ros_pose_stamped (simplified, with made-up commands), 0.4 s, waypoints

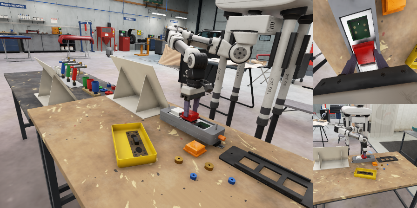R 601 7 91, 0 0 -100, 100 2 0, 51. Base. Camera 1222 463 407, -63 -69 -36, -75 65 6
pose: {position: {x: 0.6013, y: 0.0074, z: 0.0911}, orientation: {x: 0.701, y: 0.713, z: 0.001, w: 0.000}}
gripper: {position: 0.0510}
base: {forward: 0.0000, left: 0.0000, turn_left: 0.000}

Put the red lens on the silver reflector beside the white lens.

pose: {position: {x: 0.6014, y: 0.0072, z: 0.0834}, orientation: {x: 0.701, y: 0.713, z: 0.001, w: 0.001}}
gripper: {position: 0.0450}
base: {forward: 0.0000, left: -0.0001, turn_left: 0.000}
